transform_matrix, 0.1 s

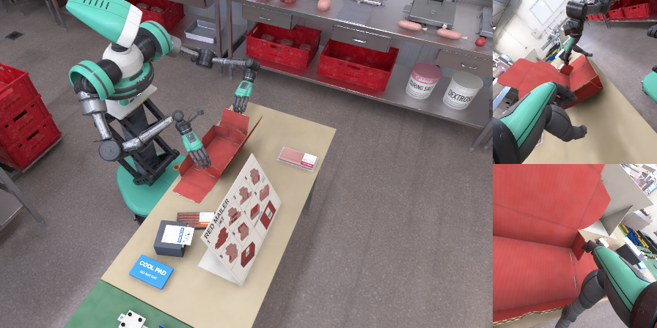R 515 -91 862, 10 6 -99, 90 -44 7, 96, tips 15 -36 106, 21 130 107, 4 131 108, -13 131 104, -31 125 83. L 524 243 926, 3 -19 -98, -13 97 -20, 55, tips 14 -12 125, 21 -82 126, 4 -82 125, -13 -82 122, -28 -84 109. Base. Camera 1261 -934 2119, -33 56 -77, 86 51 1
right matrix: 0.430 0.897 0.101 0.515 0.898 -0.437 0.058 -0.091 0.096 0.066 -0.993 0.862; gripper: 0.096; thumb: 0.015 -0.036 0.106; index: 0.021 0.130 0.107; middle: 0.004 0.131 0.108; ring: -0.013 0.131 0.104; little: -0.031 0.125 0.083
left matrix: -0.991 -0.130 0.032 0.524 -0.134 0.972 -0.193 0.243 -0.006 -0.195 -0.981 0.926; gripper: 0.055; thumb: 0.014 -0.012 0.125; index: 0.021 -0.082 0.126; middle: 0.004 -0.082 0.125; ring: -0.013 -0.082 0.122; little: -0.028 -0.084 0.109
base: 0.000 0.000 0.000

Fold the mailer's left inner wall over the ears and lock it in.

right matrix: 0.428 0.903 0.049 0.514 0.899 -0.430 0.085 -0.090 0.098 0.007 -0.995 0.883; thumb: 0.015 -0.037 0.106; index: 0.020 0.131 0.107; middle: 0.004 0.130 0.109
left matrix: -0.991 -0.130 0.031 0.524 -0.134 0.972 -0.193 0.243 -0.006 -0.195 -0.981 0.926; thumb: 0.015 -0.012 0.125; index: 0.021 -0.081 0.126
